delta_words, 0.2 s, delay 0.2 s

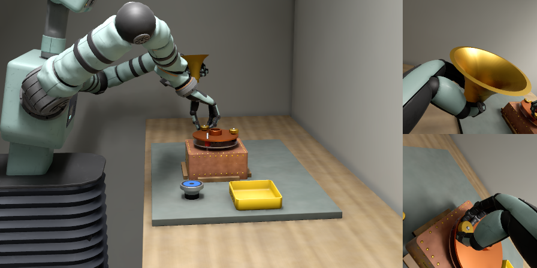R 3 383 1594, 0 100 -1, 95 1 31, 18, tips 14 25 104, 21 54 105, 5 57 105. L -23 285 1971, 9 31 -95, -100 0 -9, 28, tips 13 -18 104, 20 -59 105, 5 -60 105. Base. Camera 1363, 0 25 97, 100 1 0

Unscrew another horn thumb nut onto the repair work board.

R right 1 up 1 near 3 tipaway 1 ccw 12 close 15t496516494i497490497m500495498 L right 0 tipaway 0 close 15t502487497i499507499m500506498 B500500500
